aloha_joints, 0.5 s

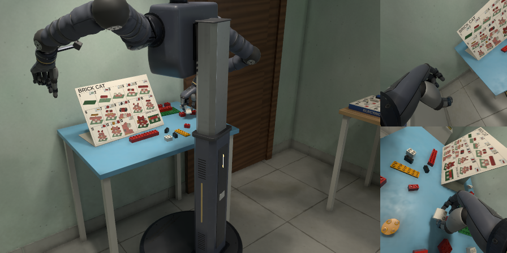R joints -41 47 10 105 85 -48 -73, 267 -368 62, 1 0 -100, 56 83 0, 15, tips 15 26 124, 16 67 126, 6 44 70, -9 40 62, -21 40 56. L joints 62 129 -77 131 114 -37 -28, 290 450 373, 0 0 -100, -94 34 0, 31, tips 15 -15 124, 15 -78 125, 6 -43 74, -10 -40 66, -21 -40 59. Torso joints 830. Base. Camera -778 1125 722, 52 -76 -39, -82 -57 -1
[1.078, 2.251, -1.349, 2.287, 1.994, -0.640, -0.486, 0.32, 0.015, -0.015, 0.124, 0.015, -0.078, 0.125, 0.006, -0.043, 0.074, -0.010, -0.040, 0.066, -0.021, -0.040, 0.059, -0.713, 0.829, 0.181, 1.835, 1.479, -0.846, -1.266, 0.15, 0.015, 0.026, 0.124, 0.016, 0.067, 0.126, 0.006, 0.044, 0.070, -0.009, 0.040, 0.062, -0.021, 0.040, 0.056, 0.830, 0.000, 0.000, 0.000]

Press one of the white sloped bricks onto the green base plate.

[1.077, 2.250, -1.349, 2.287, 1.994, -0.640, -0.485, 0.32, 0.015, -0.015, 0.124, 0.015, -0.078, 0.125, 0.006, -0.043, 0.074, -0.010, -0.040, 0.066, -0.021, -0.040, 0.059, -0.190, 0.891, -0.063, 1.522, 1.543, -1.076, -1.354, 0.00, 0.016, 0.037, 0.122, 0.017, 0.054, 0.123, 0.006, 0.044, 0.066, -0.010, 0.040, 0.058, -0.021, 0.040, 0.053, 0.830, 0.000, 0.000, 0.000]
